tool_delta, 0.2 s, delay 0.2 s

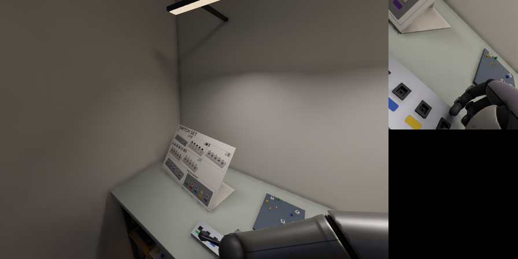R 127 543 289, -10 99 8, 67 0 75, 12, tips 15 20 90, 16 53 92, 6 37 58, -8 34 52. Base. Camera 562, 0 36 93, 100 0 0

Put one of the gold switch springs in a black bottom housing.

R466553471500491496503t499500500i499505500m500500504r500500503 B500500500
